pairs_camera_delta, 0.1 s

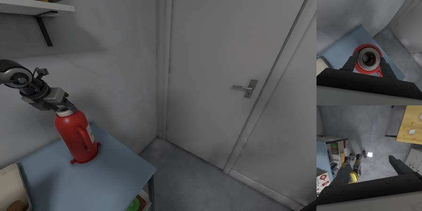R 466 -18 96, 0 86 52, 96 15 -24, 110. L -391 16 502, -1 48 88, 100 -1 2, 61. Base. Head 16 31. Camera 564, 0 -86 -52

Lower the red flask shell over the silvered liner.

R: position x=+0 y=+0 z=+0 | L: position x=+1 y=+3 z=+2 rotation rx=+0.0 ry=+0.0 rz=+0.1 grip=-10 | base forward=+0 left=+0 turn_left=+0.0
